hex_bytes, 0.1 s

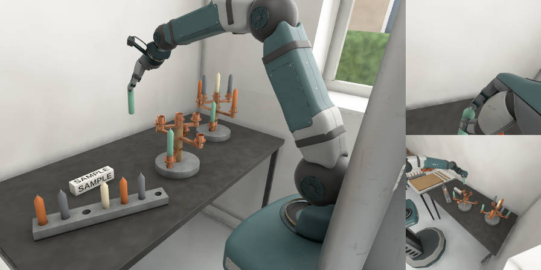R -232 247 948, -46 88 -10, -21 1 98, 7, tips 15 31 124, 15 62 125, 6 45 63. Base. Camera 1342, 3 40 92, 100 -7 0

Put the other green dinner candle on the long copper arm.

72E8D27B67BC80E859FFF800800800800800800800800800800800800
